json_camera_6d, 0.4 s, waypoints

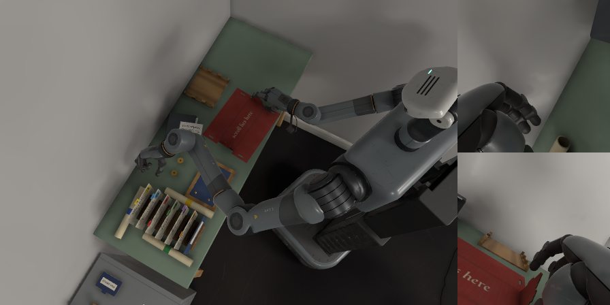R 135 -211 1565, -53 -3 85, -63 -65 -42, 39, tips 17 9 120, 27 87 122, 6 44 75, -13 40 67. L -291 66 1409, -20 79 57, 92 36 -17, 39, tips 17 -19 124, 26 -75 125, 6 -75 124, -13 -40 67. Base. Camera 2267, -1 -30 -95
{"right": {"position": [0.135, -0.211, 1.565], "rotation": [-0.566, 0.757, -0.327, -0.630, -0.653, -0.421], "gripper": 0.039, "thumb": [0.017, 0.009, 0.120], "index": [0.027, 0.087, 0.122], "middle": [0.006, 0.044, 0.075], "ring": [-0.013, 0.040, 0.067]}, "left": {"position": [-0.291, 0.066, 1.409], "rotation": [0.341, -0.492, 0.801, 0.919, 0.355, -0.173], "gripper": 0.039, "thumb": [0.017, -0.019, 0.124], "index": [0.026, -0.075, 0.125], "middle": [0.006, -0.075, 0.124], "ring": [-0.013, -0.040, 0.067]}, "base": [0.000, 0.000, 0.000]}

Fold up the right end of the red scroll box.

{"right": {"position": [0.148, -0.217, 1.529], "rotation": [-0.615, 0.732, -0.294, -0.698, -0.678, -0.231], "gripper": 0.047, "thumb": [0.016, 0.004, 0.121], "index": [0.027, 0.088, 0.123], "middle": [0.006, 0.044, 0.075], "ring": [-0.013, 0.041, 0.066]}, "left": {"position": [-0.292, 0.066, 1.410], "rotation": [0.342, -0.492, 0.801, 0.919, 0.355, -0.174], "gripper": 0.039, "thumb": [0.017, -0.018, 0.124], "index": [0.026, -0.075, 0.125], "middle": [0.006, -0.075, 0.124], "ring": [-0.013, -0.041, 0.067]}, "base": [0.000, 0.000, 0.000]}
